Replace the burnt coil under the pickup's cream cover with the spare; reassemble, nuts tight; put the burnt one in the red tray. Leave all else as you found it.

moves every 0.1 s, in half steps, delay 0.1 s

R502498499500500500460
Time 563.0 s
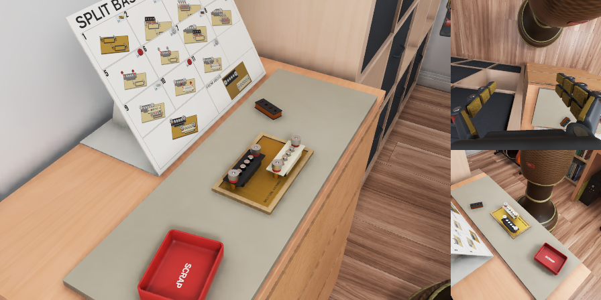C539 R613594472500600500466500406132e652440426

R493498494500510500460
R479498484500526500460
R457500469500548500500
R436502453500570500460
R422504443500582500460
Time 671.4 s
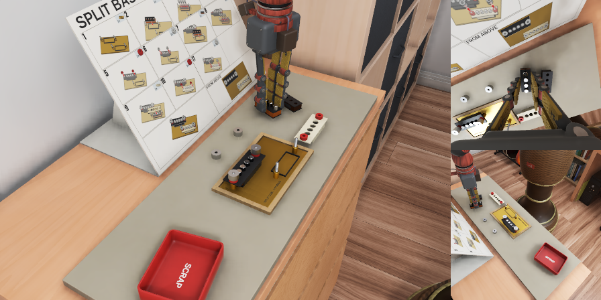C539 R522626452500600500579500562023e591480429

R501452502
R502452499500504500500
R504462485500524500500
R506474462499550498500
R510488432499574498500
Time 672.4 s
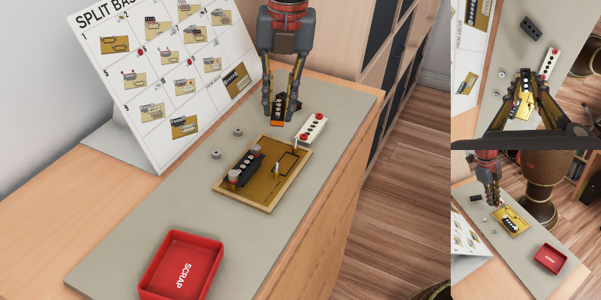C539 R525615427500600501597500477023e596470414

R510500424498536499500
R507498450
R506496479
R504496495
hold
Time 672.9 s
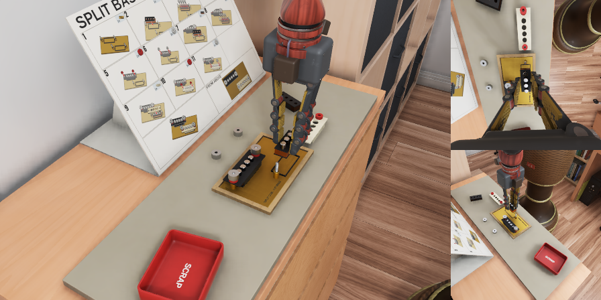C539 R527616409500600500586500449023e597469405

R503496503500502500500
hold
R502496501
R502498501
R502502501
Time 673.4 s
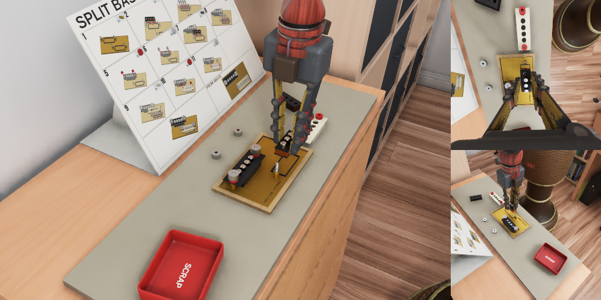C539 R527616409500600500586500448023e597469405

R501510502
R503520503
R504528501499500502500
R502530501
R502526501
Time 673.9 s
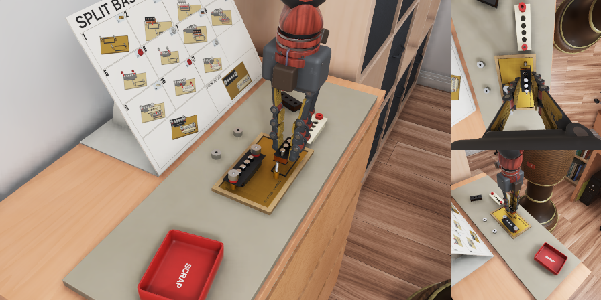C539 R527621409500600500586500448023e594472405

R502518501
R502510501
R504502501
hold
hold
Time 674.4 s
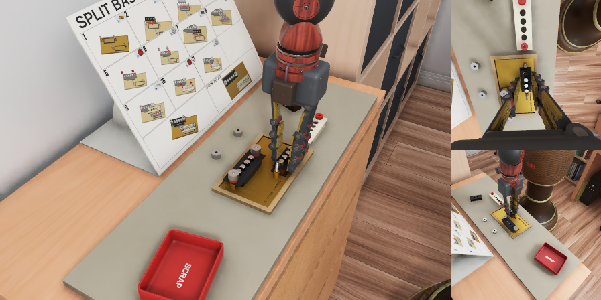C539 R527626409499600500586500448023e592475405

R502498501501500498512
hold
R502500501500500500500
hold
hold
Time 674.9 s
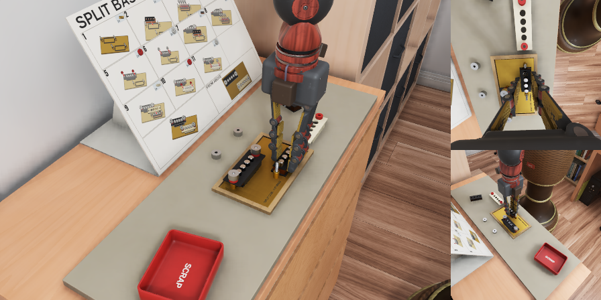C539 R527626409500600500586500448024e592475405

hold
Re489498503
R504494501
hold
hold
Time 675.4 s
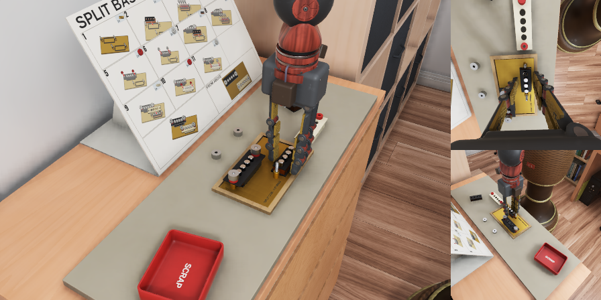C539 R527627409500600500586500448035e592475405

R502488501
R502476501
R501460502
R503452503
R502454501
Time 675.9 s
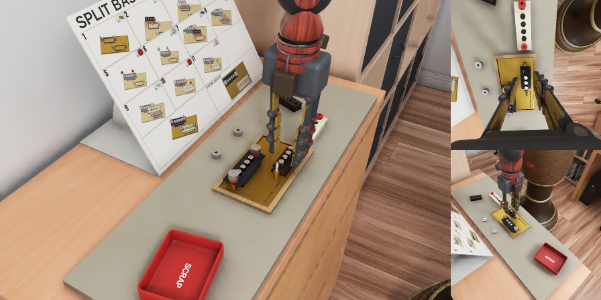C539 R527621409500600500586500448035e594472405

R503466503500500500509
R510482515
R519492530
R535496555500498500500
R546498575
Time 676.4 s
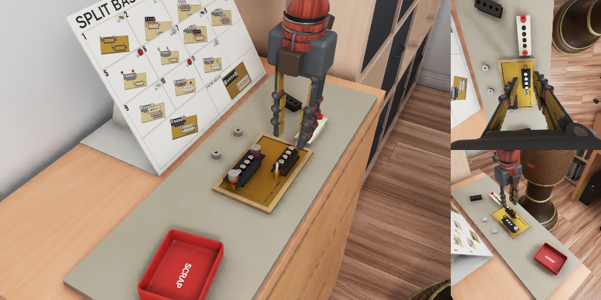C539 R530616415499600500586500449037e599466409

R552500583
R549502580
R541510563
R526516540
R514522518
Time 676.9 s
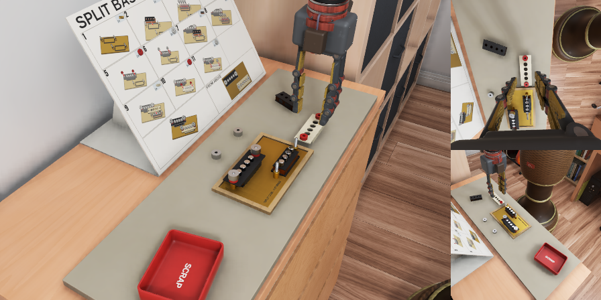C539 R541618433499600499586500449044e603465418

R505522505
R502516501
R502510501
hold
hold
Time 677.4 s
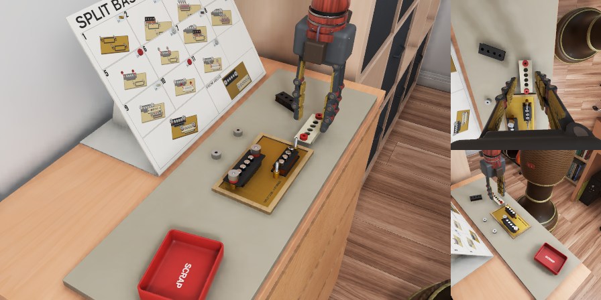C539 R541623434500600500586500449044e601468419

hold
R504502501
R504510501500498500500
R504516501
R501518502500500500482
R501514502
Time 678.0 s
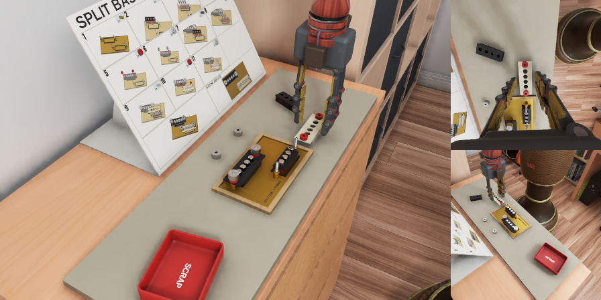C539 R542625434500600500587500450044e600469419

R502508501
R502502501
hold
hold
hold
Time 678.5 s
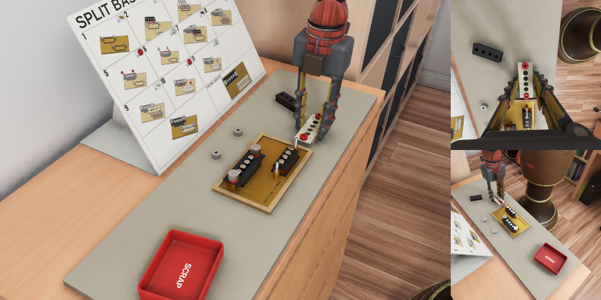C539 R542628434500600500586500450033e598471420

hold
hold
R502490501500500500490
R502482501
R502470501
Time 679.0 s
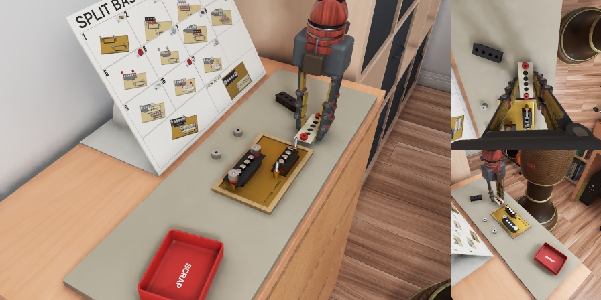C539 R542628434500600500586500450032e598471420

R504460501
R502452501
R502452499498500499500
R493462488
R483474472
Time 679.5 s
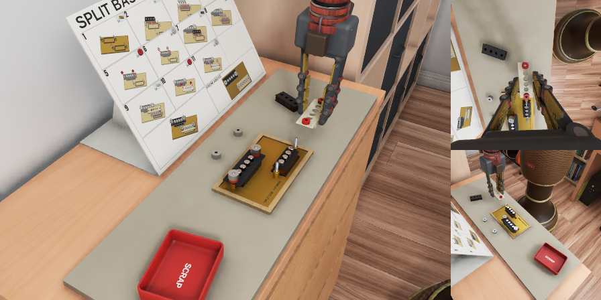C539 R542618434500600500586500450032e603465418

R469486448
R458494426500502500500
R454498417
R456498419
R467504439
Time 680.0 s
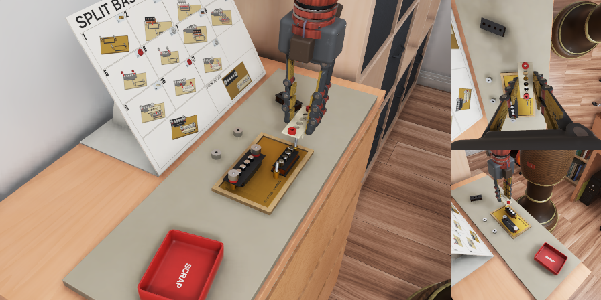C539 R532615419500600501586500449032e600465410

R480512461
R492520483
R499520498
R501510502
hold
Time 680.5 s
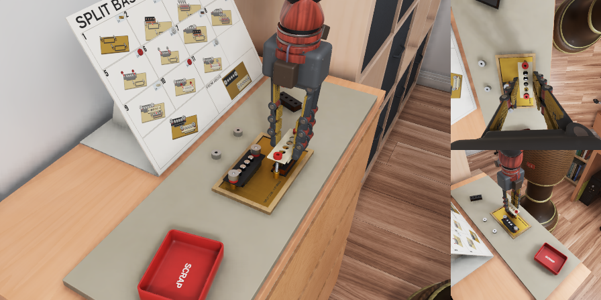C539 R527620409500600500586500449032e595470405

hold
hold
hold
R504500501
R504502501
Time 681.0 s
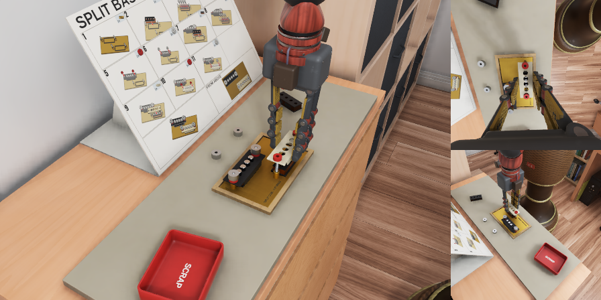C539 R527620409500600500586500449032e595470405

R504504501
R502504501
R502504501
R502504501
R502504501
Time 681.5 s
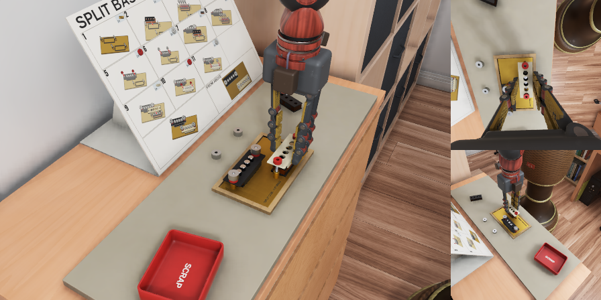C539 R527621409500600500586500449032e594471405

R502504501
R502506501
R502508501
R504510501
R504510501
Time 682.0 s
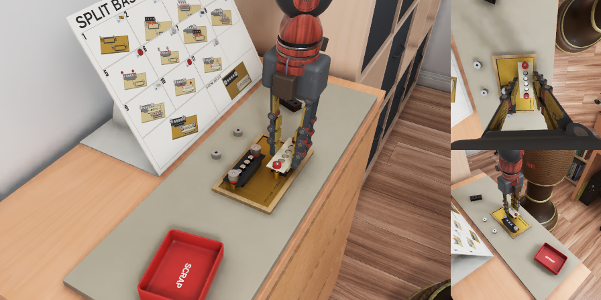C539 R527624409500600500586500449032e593473405

R502506501
hold
hold
R504498501500502500512
hold
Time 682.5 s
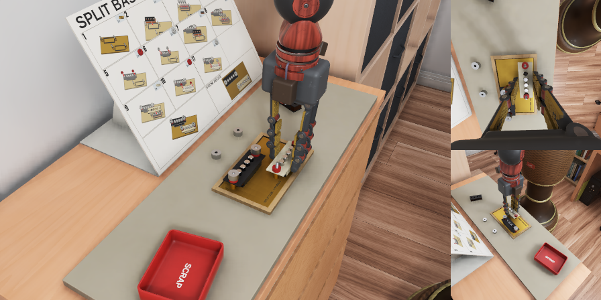C539 R527626409500600500586500449032e592474405

hold
hold
hold
hold
hold
